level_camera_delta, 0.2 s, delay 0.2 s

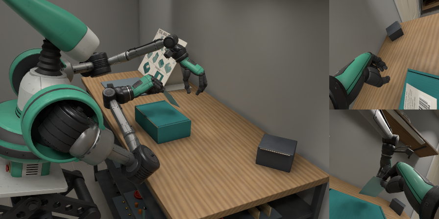R -6 483 1239, 78 49 39, 47 -87 17, 0, tips 15 45 122, 17 53 125, 7 45 62, -10 43 56, -22 41 51. L 124 494 1258, 0 100 -1, -95 0 30, 21, tips 15 -28 125, 21 -64 126, 4 -65 125, -13 -66 121, -27 -68 109. Base. Camera 1452, 0 42 91, 100 -1 0

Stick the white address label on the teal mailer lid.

R504517502510507505500t506525486i507467479m500499501r500500500l500500500 L500501500t500500500i500500500m500500500r500500500l500500500 B500500500
